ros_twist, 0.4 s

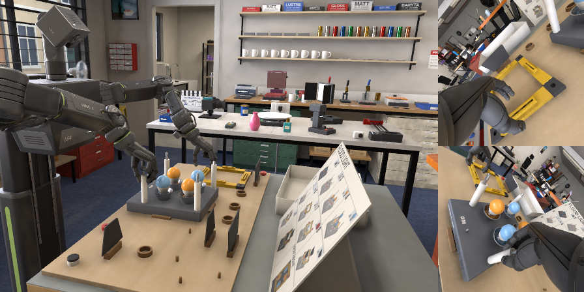R 423 -115 121, 1 -8 -100, 87 50 -3, 9, tips 13 27 105, 20 48 105, 5 50 106, -8 36 47, -18 35 43. L 498 254 58, 0 0 -100, -100 2 0, 50, tips 12 -8 104, 20 -70 105, 5 -70 105, -8 -34 56, -18 -32 50. Base. Camera 859 -964 476, -23 94 -26, 97 25 3

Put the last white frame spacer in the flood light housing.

right_twist: {linear: {x: 0.001, y: 0.000, z: 0.000}, angular: {x: 0.00, y: 0.00, z: -0.01}}
right_gripper: {position: 0.012}
right_thumb: {thumb_x: 0.000, thumb_y: -0.038, thumb_z: 0.011}
right_index: {index_x: 0.002, index_y: 0.017, index_z: 0.005}
right_middle: {middle_x: 0.001, middle_y: 0.024, middle_z: 0.008}
right_ring: {ring_x: 0.000, ring_y: 0.000, ring_z: 0.000}
right_little: {little_x: 0.000, little_y: 0.000, little_z: 0.000}
left_twist: {linear: {x: 0.002, y: 0.001, z: -0.040}, angular: {x: 0.00, y: 0.00, z: 0.00}}
left_gripper: {position: 0.044}
left_thumb: {thumb_x: 0.000, thumb_y: -0.012, thumb_z: -0.001}
left_index: {index_x: -0.001, index_y: 0.007, index_z: 0.000}
left_middle: {middle_x: 0.000, middle_y: 0.007, middle_z: 0.000}
left_ring: {ring_x: 0.000, ring_y: 0.000, ring_z: 0.000}
left_little: {little_x: 0.000, little_y: 0.000, little_z: 0.000}
cmd_vel: {linear: {x: 0.000, y: 0.000}, angular: {z: 0.000}}
